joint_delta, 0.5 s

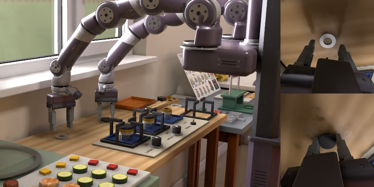R joints -19 90 7 43 0 40 76, 547 -23 18, -1 0 -100, -84 -54 1, 43. L joints 8 78 18 45 0 39 -30, 561 264 47, -1 0 -100, -37 -93 0, 62. Torso joints 877. Base. Camera -432 1540 514, 45 -87 -21, -88 -47 3

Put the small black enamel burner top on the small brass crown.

R510369578638498412492490 L500498501502500499500500 B500500500
